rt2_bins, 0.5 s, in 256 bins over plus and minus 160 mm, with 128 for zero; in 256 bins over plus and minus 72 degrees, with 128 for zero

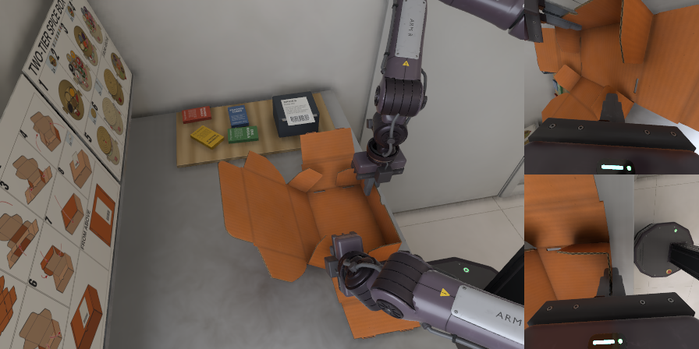R 422 -176 900, 4 0 -100, -100 0 -4, 2. L 559 -17 916, 1 -71 -71, 0 71 -71, 0. Base. Camera 748 373 1653, -7 -65 -75, -99 16 -5

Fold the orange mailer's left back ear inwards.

0 128 128 128 128 128 128 255 123 145 133 128 128 128 254 128 128 128
